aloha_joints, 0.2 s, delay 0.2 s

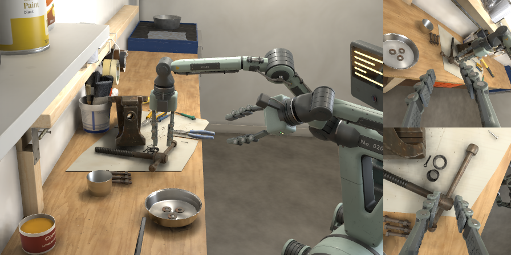R joints 134 6 126 63 30 82 87, 554 -530 77, -2 -4 -100, -69 73 -1, 30. L joints 121 13 -97 67 -31 49 -154, 614 -194 243, 13 -86 -49, -39 -50 77, 50. Torso joints 254. Camera 1445 455 678, -67 -64 -39, -71 71 5
[2.107, 0.232, -1.701, 1.167, -0.534, 0.851, -2.685, 0.43, 2.342, 0.104, 2.206, 1.105, 0.526, 1.438, 1.514, 0.26, 0.254]

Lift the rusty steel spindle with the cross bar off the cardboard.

[1.991, 0.222, -1.629, 1.122, -0.504, 0.744, -2.782, 0.43, 2.333, 0.128, 2.224, 1.054, 0.519, 1.414, 0.979, 0.26, 0.254]
